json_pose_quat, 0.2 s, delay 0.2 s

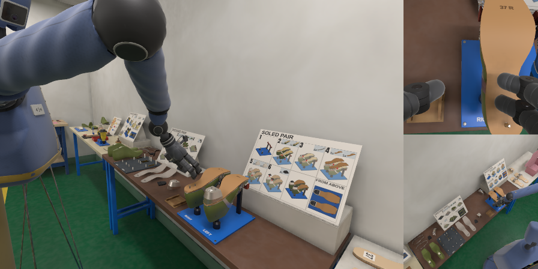R 738 -184 190, 55 9 -83, 27 -96 8, 63, tips 0 -44 170, 15 42 172, -15 42 172. Base. Camera 464 -1004 537, 36 91 -19, 93 -36 3
{"arm": {"position": [0.738, -0.184, 0.190], "rotation": [0.002, -0.946, -0.141, -0.293], "gripper": 0.063, "thumb": [0.000, -0.044, 0.170], "index": [0.015, 0.042, 0.172], "middle": [-0.015, 0.042, 0.172]}, "base": [0.000, 0.000, 0.000]}

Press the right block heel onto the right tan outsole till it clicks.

{"arm": {"position": [0.724, -0.088, 0.157], "rotation": [0.002, -0.954, -0.149, -0.261]}}
